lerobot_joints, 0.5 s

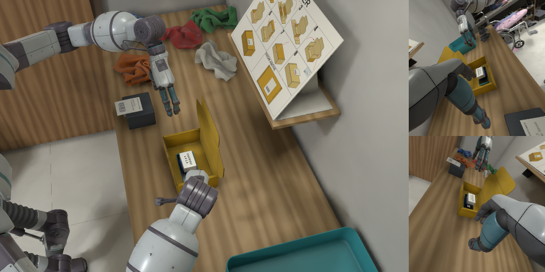R joints 68 55 -36 115 85 -76 -25, 633 -207 154, 0 0 -100, 35 94 0, 56, tips 22 20 153, 30 96 155, 6 97 154. L joints 71 55 -35 114 92 -81 -32, 623 214 188, 1 0 -100, -21 98 0, 119, tips 21 14 152, 30 -129 154, 6 -130 155. Torso joints 441. Base. Camera 501 -813 1239, 16 61 -78, 96 -26 0
{"right_j1.pos": 68.1, "right_j2.pos": 54.6, "right_j3.pos": -36.2, "right_j4.pos": 114.8, "right_j5.pos": 85.5, "right_j6.pos": -76.1, "right_j7.pos": -25.1, "right_grip.pos": 47, "right_thumb_x.pos": 21.5, "right_thumb_y.pos": 19.6, "right_thumb_z.pos": 152.9, "right_index_x.pos": 29.8, "right_index_y.pos": 96.1, "right_index_z.pos": 155.1, "right_middle_x.pos": 5.7, "right_middle_y.pos": 96.7, "right_middle_z.pos": 154.4, "left_j1.pos": 70.6, "left_j2.pos": 54.7, "left_j3.pos": -34.7, "left_j4.pos": 114.1, "left_j5.pos": 92.1, "left_j6.pos": -80.8, "left_j7.pos": -32.1, "left_grip.pos": 100, "left_thumb_x.pos": 21.4, "left_thumb_y.pos": 13.6, "left_thumb_z.pos": 151.9, "left_index_x.pos": 29.9, "left_index_y.pos": -129.2, "left_index_z.pos": 153.7, "left_middle_x.pos": 5.9, "left_middle_y.pos": -130.1, "left_middle_z.pos": 154.5, "t1.pos": 441.3, "forward.pos": 0.0, "left.pos": 0.0, "turn_left.pos": 0.0}

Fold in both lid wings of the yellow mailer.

{"right_j1.pos": 74.2, "right_j2.pos": 49.0, "right_j3.pos": -37.8, "right_j4.pos": 108.0, "right_j5.pos": 91.4, "right_j6.pos": -83.2, "right_j7.pos": -41.6, "right_grip.pos": 74, "right_thumb_x.pos": 21.4, "right_thumb_y.pos": 2.5, "right_thumb_z.pos": 153.0, "right_index_x.pos": 29.9, "right_index_y.pos": 113.1, "right_index_z.pos": 154.5, "right_middle_x.pos": 5.7, "right_middle_y.pos": 113.3, "right_middle_z.pos": 154.4, "left_j1.pos": 75.2, "left_j2.pos": 50.5, "left_j3.pos": -36.0, "left_j4.pos": 107.8, "left_j5.pos": 95.7, "left_j6.pos": -87.1, "left_j7.pos": -46.0, "left_grip.pos": 80, "left_thumb_x.pos": 21.7, "left_thumb_y.pos": 1.2, "left_thumb_z.pos": 153.2, "left_index_x.pos": 29.7, "left_index_y.pos": -113.2, "left_index_z.pos": 154.2, "left_middle_x.pos": 6.0, "left_middle_y.pos": -117.2, "left_middle_z.pos": 154.4, "t1.pos": 441.4, "forward.pos": 0.1, "left.pos": -0.1, "turn_left.pos": 0.0}
